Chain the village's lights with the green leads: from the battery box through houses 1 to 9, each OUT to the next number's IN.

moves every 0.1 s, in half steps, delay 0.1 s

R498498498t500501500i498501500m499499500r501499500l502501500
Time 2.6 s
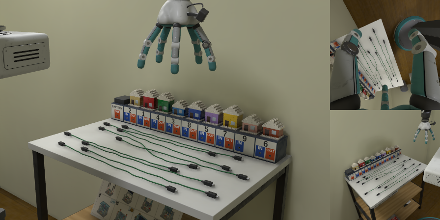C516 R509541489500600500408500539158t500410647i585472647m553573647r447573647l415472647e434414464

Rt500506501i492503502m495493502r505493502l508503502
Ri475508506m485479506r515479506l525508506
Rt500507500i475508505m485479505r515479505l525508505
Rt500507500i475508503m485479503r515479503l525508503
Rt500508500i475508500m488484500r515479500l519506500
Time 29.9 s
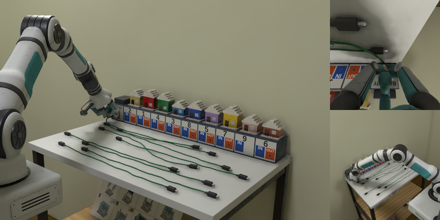C516 R442625651533585542496457590020t500513626i487511611m511515646r514481585l483494646e412528533

Rm492489496l513504496
Rt500515473m494492495l511504495
Rm490488492l515506492
Rm489487491l516507491
Rt500515475m488487490l517508489
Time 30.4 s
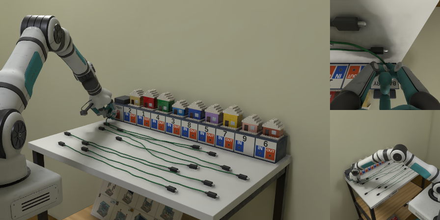C516 R442625651533585542496457590014t500513626i487511611m506507646r514481585l493496646e412528533

Rm485486487l519511485
Rm483486485l519512485
Rm482486485l518513485
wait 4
R500496498
hold
hold
R502494500
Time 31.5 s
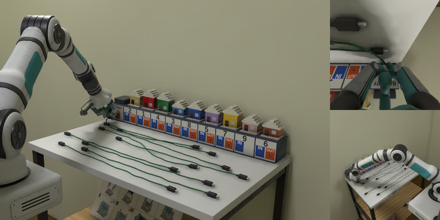C516 R442625651533585542496457590014t500513627i487511611m506506646r514481585l493497646e412528533

R506494501
R509494505
R511494511
R514494513m493496495l505506495
R516492514t500515475m487496492l506511493
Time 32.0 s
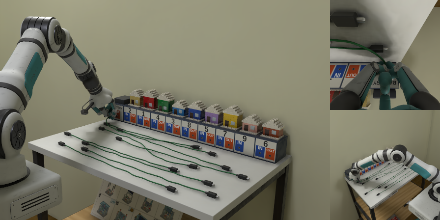C516 R443624652532585542496457590015t500513627i487511611m509502645r514481585l496492645e412529534

R516494516m480497489l505518491
R516494516t500515474m477496488l508519490
R516494514t500515473m477494487l511520489
R513492511m477495488
R509494505
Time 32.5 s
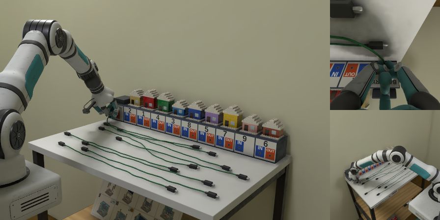C516 R444624654532585541496458591015t500513626i487511611m509500643r514481585l497490643e413531535

R504496498
R499496494
R497498492
R499496494
hold
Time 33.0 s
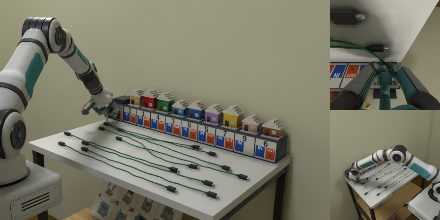C516 R443625652532585541496457590013t500513627i487511611m506504645r514481585l494496644e412529534

Rm492496496l506506497
Rt500515475m489494494l509508495
Rm498504498l497502499
Rm503511501l489500501
Rm502512501l489500501
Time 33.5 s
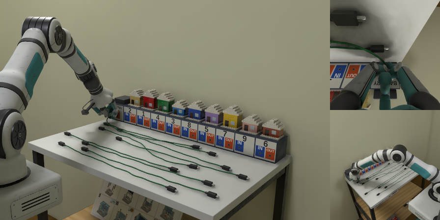C516 R443625652533585542496457590016t500513627i487511611m508508645r514481585l491495644e412529533

Rm503511500l489500500
Rt500515473m506508500l489499499
Rm504501500l495497500
Rt500515475m501498501l500498501
Rm499497501l503500502
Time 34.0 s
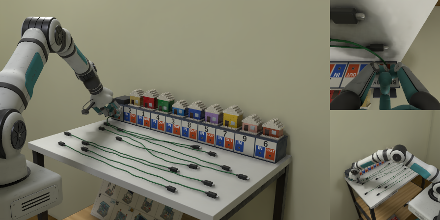C516 R443624652533585542496457590023t500513626i487511611m513518645r514481585l479494645e412529533

hold
Rl502501501
Rt500515474m499499500
Rt500515473l501500500
hold
R499496494t500515475
R490484483t500515476i492496484
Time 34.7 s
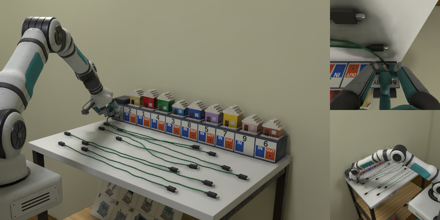C516 R443624652533585542496457590021t500513626i487511611m511515646r514481585l482494647e412529533

R486472469500502500500
R506468449500514500500t500515475
R538476431500526500500t500515474
R571486421500536500500t500515473
R593494421500542500500
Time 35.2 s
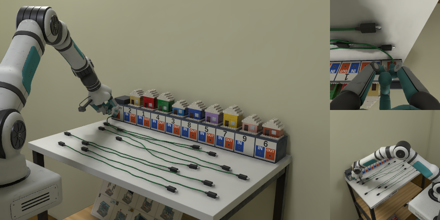C516 R445619642537585539504457590021t500513627i487511611m511515646r514481585l482494647e412521527

R602498422500546500500t500515476
R601498420498546500500
R601496420498546500500
R604498421500546500500t500515475
R604498421500546500500t500515474
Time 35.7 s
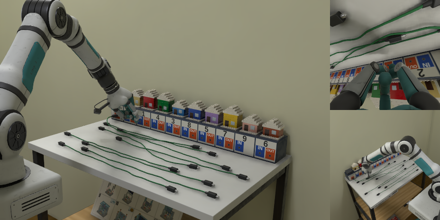C516 R475619619549585519544457579021t500513627i487511611m511515646r514481585l482494647e421516520

R604498421500544500500t500515473
R604496421500544500500
R604498421500546498500t500515476
R604498423498546498500
R602498426498544500500
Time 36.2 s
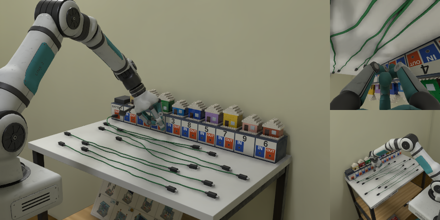C516 R500619599553585500570457557021t500513627i487511611m511515646r514481585l482494647e430517518

R593498431500540500500t500515475
R579498438500534498500t500515474
R559498455500526498500t500515473
R539498469500518500500
R518498484t500515476
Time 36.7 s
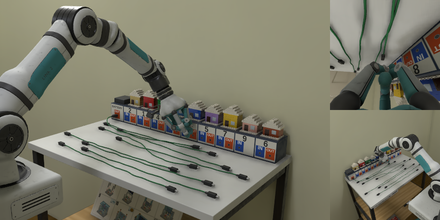C516 R523619582549585481585457531021t500513626i487511611m511515646r514481585l482494647e441522517

hold
hold
Rt500515475
Rt500515474
Rt500515473
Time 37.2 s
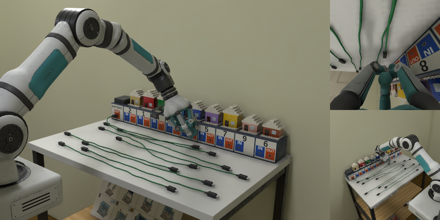C516 R525619581549585480586457528021t500513627i487511611m511515646r514481585l482494647e442522517

hold
Rt500515476
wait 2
R502500498t500515475
Rt500515474
Rt500515473
hold
Rt500515476
hold
R502510496
R504530496
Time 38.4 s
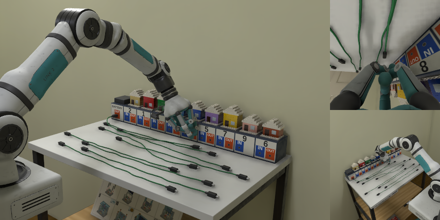C516 R525620580549585480586457528021t500513627i487511611m511515646r514481585l482494647e442523517

R507544495t500515474
R511542493t500515473
R511528493
Rt500514476
hold
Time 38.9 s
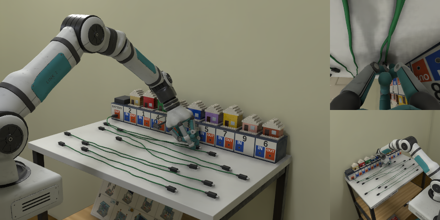C516 R527628580549585479586458528021t500513626i487511611m511515646r514481585l483494646e445526519

hold
Rt500515475
Rt500515474
Rt500515473
hold
Rt500515475
Rt500515476m490487493l516505493
Rm487483487l520507487
Rm488483486l520506486
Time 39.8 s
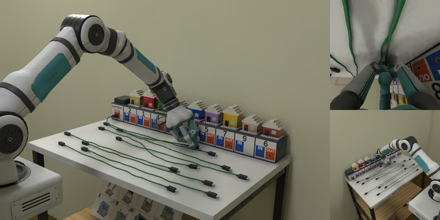C516 R527628580549585480586457528016t500513627i487511611m508509644r514481584l489495644e445527519

Rt500515474m487484485l519507485
Rt500515473m485486485l518510485
Rm484488486
Rt500514476
hold
hold
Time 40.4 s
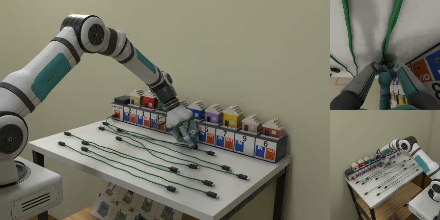C516 R527628580549585480586457528016t500513627i487511611m509506642r514481584l491494643e445526519

hold
R500478496500494500500
R498458496500484500500
R486448502502468500500
R475454507502454500500
R458472517500442500500
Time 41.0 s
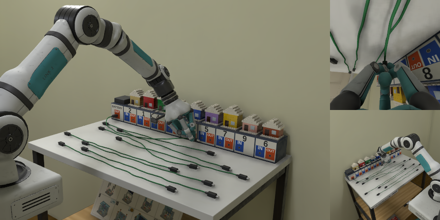C516 R525619581552585491578457546016t500513627i487511611m509506642r514481584l491494643e440517513

R441492525500436500500
R426500537500434500500
R417500548500436500500
R406500559500440500500
R398500570502448500500
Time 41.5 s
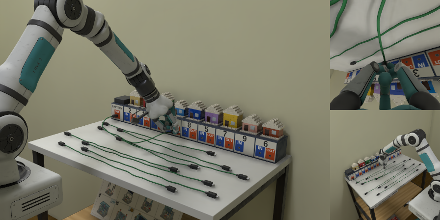C516 R504619593549585521539457582016t500513626i487511611m509506642r514481584l491494643e431509507

R392498577502456500500
R392498579502460500500
R394498579502462500500
R398500576502464500500
R416508574502470502500
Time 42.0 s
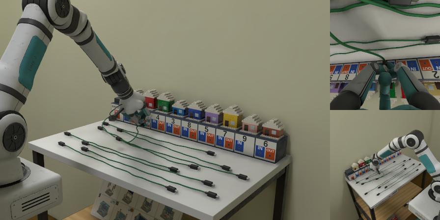C516 R478619613540584537508456590016t500513627i487511611m509506642r514481584l491494643e424509510

R440514571502476502500
R474522555500486500500
R498522534
R506514515
hold
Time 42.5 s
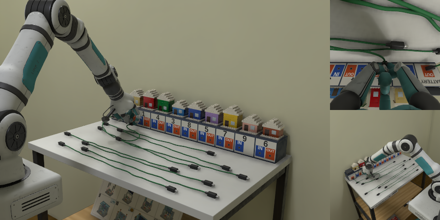C516 R468624629534584542495456590016t500513627i487511611m509506642r514481584l491494643e422515519

hold
hold
hold
R509494505
R514492513
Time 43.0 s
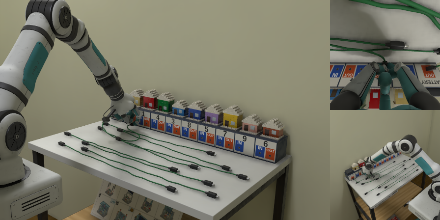C516 R468624629534584543496456590016t500513626i487511611m509506642r514481584l491494643e422516520

R514494513500498500500
R511496509
R511498509
R509498509
R509498509
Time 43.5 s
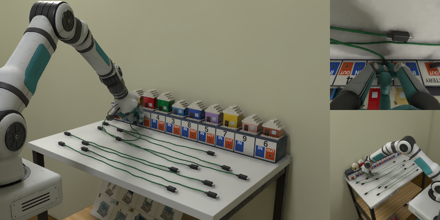C516 R472623633533584543495456590016t500513627i487511611m509506642r514481584l491494642e424519522

R509498509
R509500509
R509500509
R509500509
hold
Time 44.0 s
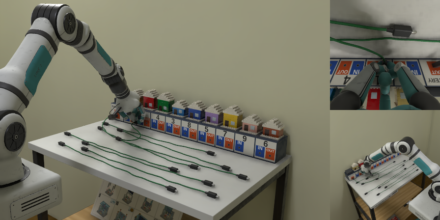C516 R473623634533584543495456590016t500513627i487511611m511503640r514481584l493491641e424520523

R502500502502500500500
R500502496
hold
R500500498
hold
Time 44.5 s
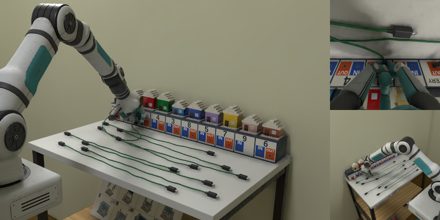C516 R473624634533584543495456590016t500513627i487510611m511503640r514481584l493491641e424520523

hold
Rt500515475m498501498l500503497
Rt500515474m505509500l490498500
Rt500515473m504510500l489499500
Rm504510500l489499500
Rt500515476m502508504l493500503
Ri493496484m498502504l499502504
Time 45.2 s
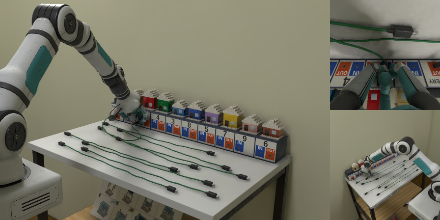C516 R473624634533584543495456590022t500513626i487511611m515513640r514481584l481490641e424520523

Rm495498503l504504503
Rm496498502l504503502
Rt500515474m498500503l502502502
Rt500514473m499501502
hold
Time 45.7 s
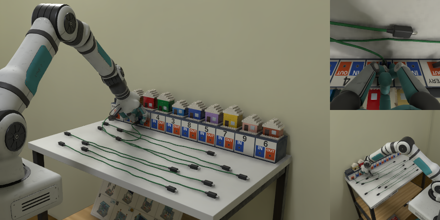C516 R473624634533584543495456590021t500513627i487511610m512515646r514481584l482494646e424520523

Rt500515476
R500498496
R494498487498500502500
R489500477
R485502476498500502500t500514474
R485502478t500514473
R490500487
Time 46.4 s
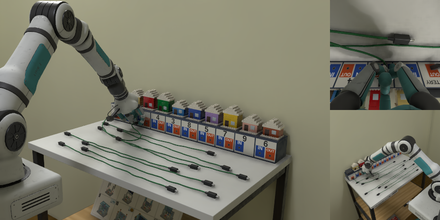C516 R470625630532585542495457590021t500513626i487511610m511515646r514481584l482494646e423517521

R497498494t500515476
hold
hold
Rm493490498l512504498
Rt500515474
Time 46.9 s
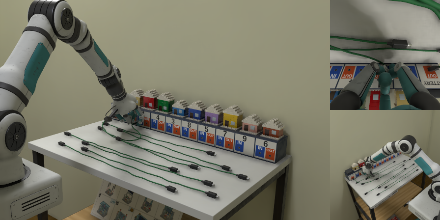C516 R469625630532585542495457590021t500513627i487510610m511515646r514481584l483494646e423517521

Rm492489497l513504496
Rm492490495l511504495
Rt500514476m489488492l516506491
Rm487488490l516508490
Rm484487487l518510487
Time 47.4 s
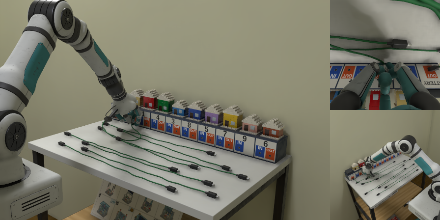C516 R469625630532585542495457590015t500514626i487510610m507505646r514481584l492496646e423517521

Rm482487485l519511485
Rt500515474m481488485l518513485
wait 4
R502496502
R503496506
R505494509
R510494513
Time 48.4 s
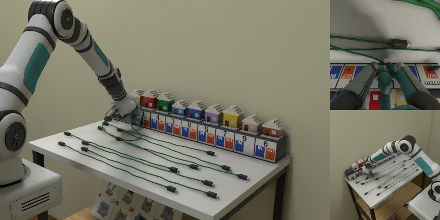C516 R469625630532585542495457590014t500513627i487511610m506505646r514481584l493496646e423517521

R512492515m493497495l506506495
R514492516t500514476m487497493l508511493
R516492518m480498490l509518490
R516494518m478496489l511520489
R514494516m476494488l513521487
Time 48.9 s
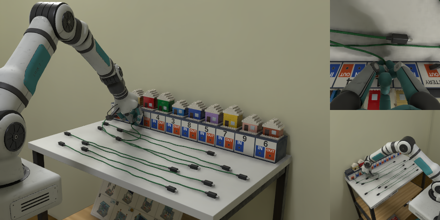C516 R471624632532585541496458591016t500513627i487510610m510500644r514481584l497491644e424519523

Rt500515474m477495488l513520488
R505494505
R500496498
R497496494
R495496493
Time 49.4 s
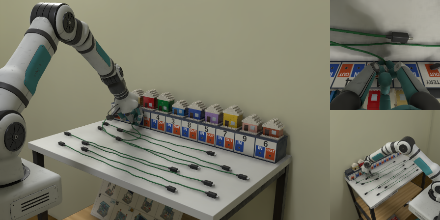C516 R471624632532585541496458590015t500514626i487510610m509503645r514481584l496493645e424519522

R497496494
hold
hold
hold
Rm506509501l490497501
Rt500514476
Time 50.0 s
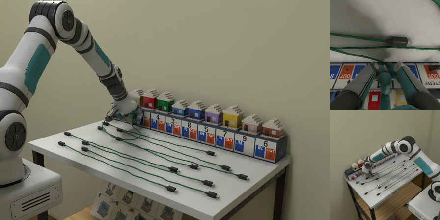C516 R470625631532585542496457590015t500514626i487510610m507507645r514481584l493496645e423518522

Rm507508500
Rm507508500l490497500
Rm502504500l495499500
Rt500515474m499501501l498500500
Rt500515473m497499501l501501501
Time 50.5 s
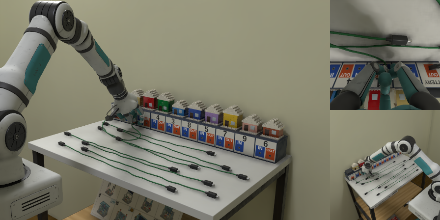C516 R470624631532585542495457590023t500513627i487510610m514517645r514481584l481493646e423518522

Rm497498501
Rt500514476
hold
Rl500501500
Rt500515475
R500496496t500515474
R497492490500494500500t500515473
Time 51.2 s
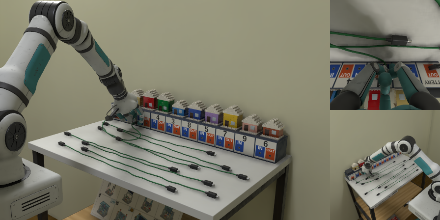C516 R470624631532585542495457590021t500513627i487510610m511515647r514481584l482494646e423518522

R492484485500486500500
R487478477500476500500t500514476
R483478474500470500500
R481480478500468500500
R480484486500466500500
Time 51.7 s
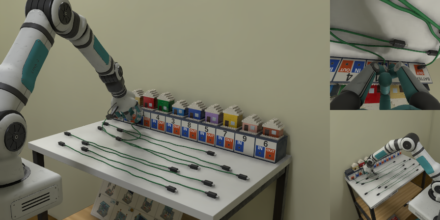C516 R466620627523585548476457587021t500513627i487510610m511515647r514481584l482494646e423512515

R481490496500464500500t500515474
R480494504500462500500t500515473
R479496511500460500500
R477498513500456500500t500514476
R474498515500450500500
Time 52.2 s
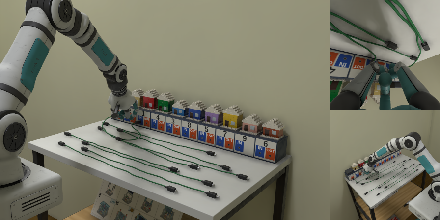C516 R460619628505585552447458573021t500513626i487510610m511515647r514481584l482494646e425512514

R470496518502444502500
R466498520502438502500
R466498520500436500500t500515474
R466498522500434500500t500515473
R464496522502436500500
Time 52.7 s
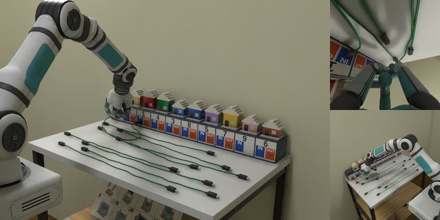C516 R451619634479585548419457539021t500513626i487510610m511515647r514481584l482494646e429517519

R468498520502442500500t500514476
R472498517500450500500
R479498512500462500500
R487496508500476500500t500515475
R492496503500488502500t500515474
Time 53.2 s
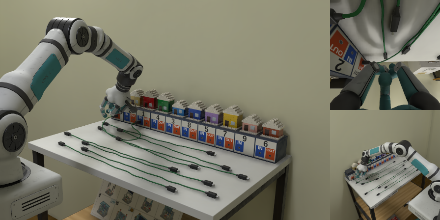C516 R443619639460585534409457499021t500513627i487510610m511515647r514481584l482494646e432529528

hold
hold
Rt500514476
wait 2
R498518500
R496540502502498500500t500514474
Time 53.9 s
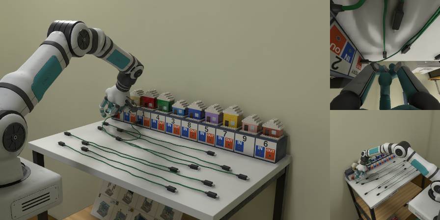C516 R443619639458585533410457496021t500513627i487510610m511515647r514481584l482494646e432532530

R493546505t500515473
R491536505
R492518501t500515476
R498506498500500498500
R500500498
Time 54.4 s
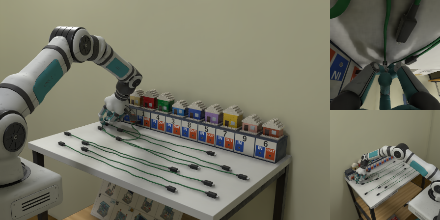C516 R441628640458584533410457495020t500513626i487510610m509514646r514481584l482494646e432535532

hold
Rt500514474
Rt500514473
Ri493496484
Rt500515476
Rm495490499l510503499
Rm489482487l520506487
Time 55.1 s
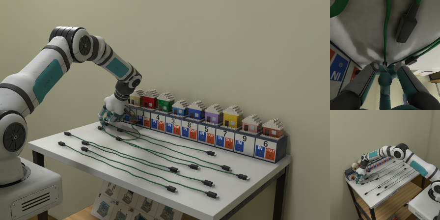C516 R441628640458585532410457495020t500513626i487510610m509514646r514481583l483495646e432535532

Rm488482486l520507487
Rt500515474m488483486l520508486
Rm485485485l518511486
Rm484487485l517513486
Rt500514476
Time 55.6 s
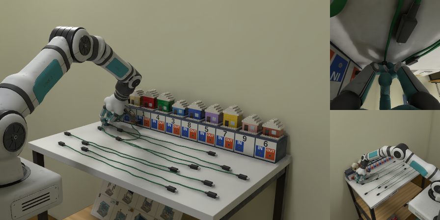C516 R441628640458585532410457495016t500514626i487510610m508505643r514481583l489494644e432535532

Rl518511485
Rm484489487l520508485
hold
hold
R514488486
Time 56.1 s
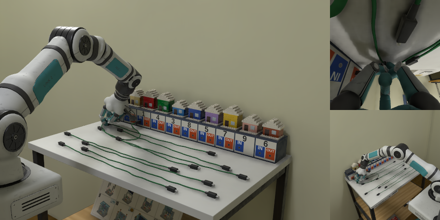C516 R441628640458585532410457495015t500513627i487510610m509504642r514481583l488496644e432535532

R527476477500506500500
R525456475500524502500
R514444480500542502500
R507454487502554500500
R505478491500562500500
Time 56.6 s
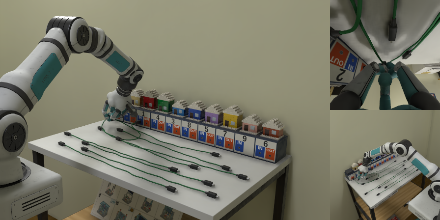C516 R446621637464585539410457510015t500513626i487510610m509504642r514481583l488496644e432526526

R503494494500564500500
R503498494502564500500
R501500494502560500500
R501500494502556500500
R502498498502548500500
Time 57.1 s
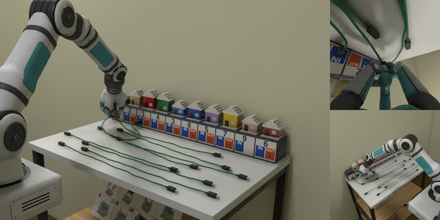C516 R447618636491584554430456557015t500513626i487510610m509504642r514481583l488496644e424515518

R502498498502542500500
R502498498500536500500
R500498498500534500500
R502498498500532500500
R502500498502532500500
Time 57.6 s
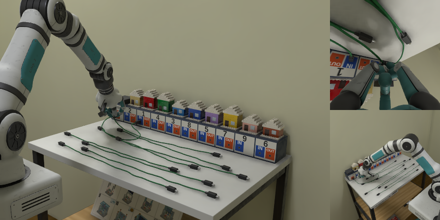C516 R448619636513583554458456579015t500513626i487510610m509504642r514481583l488496644e418513518

R504502500502532500500
R504504502500534500500
R509510509500534500500
R516516518502534500500
R518522520502528500500
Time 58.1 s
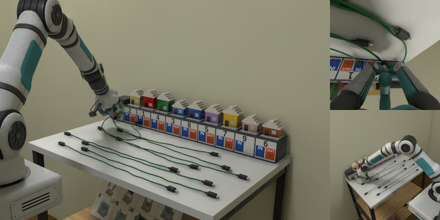C516 R450621637529583548483455588015t500513627i487510610m509504642r514481583l488496644e416517522

R514518516500520500500
R509508507500510500500
hold
hold
hold
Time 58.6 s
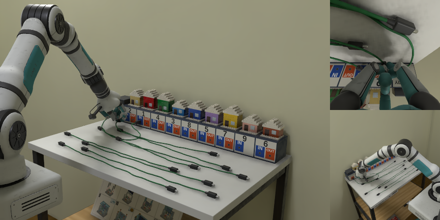C516 R453624640534583544494455589015t500513626i487510610m509504642r514481583l488496644e416520526

hold
R502496504502514500500
R505496507502528500500
R505496511500532500500
R505496511500530500500
